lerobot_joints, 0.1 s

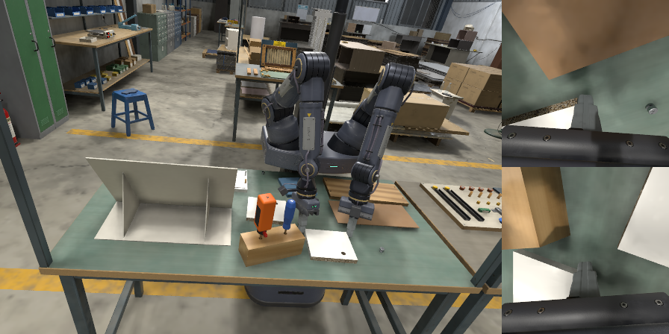R joints -23 57 -20 110 -57 6 -39, 477 -121 17, 26 2 -96, -92 -28 -26, 0. L joints -30 62 -18 104 -35 9 27, 485 51 17, 25 -5 -97, 44 89 7, 0. Torso joints 589. Base. Camera 1236 -404 682, -87 9 -49, 4 99 11
{"right_j1.pos": -22.6, "right_j2.pos": 57.3, "right_j3.pos": -19.8, "right_j4.pos": 109.8, "right_j5.pos": -57.4, "right_j6.pos": 5.5, "right_j7.pos": -39.1, "right_grip.pos": 0, "left_j1.pos": -29.9, "left_j2.pos": 61.8, "left_j3.pos": -18.1, "left_j4.pos": 103.9, "left_j5.pos": -34.9, "left_j6.pos": 9.3, "left_j7.pos": 27.0, "left_grip.pos": 0, "t1.pos": 588.8, "forward.pos": 0.0, "left.pos": 0.0, "turn_left.pos": 0.0}

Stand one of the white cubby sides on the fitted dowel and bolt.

{"right_j1.pos": -22.4, "right_j2.pos": 57.5, "right_j3.pos": -19.1, "right_j4.pos": 109.5, "right_j5.pos": -57.4, "right_j6.pos": 5.3, "right_j7.pos": -39.3, "right_grip.pos": 0, "left_j1.pos": -29.7, "left_j2.pos": 61.9, "left_j3.pos": -17.5, "left_j4.pos": 103.6, "left_j5.pos": -34.9, "left_j6.pos": 9.2, "left_j7.pos": 26.8, "left_grip.pos": 0, "t1.pos": 588.7, "forward.pos": -0.2, "left.pos": 0.1, "turn_left.pos": 0.0}
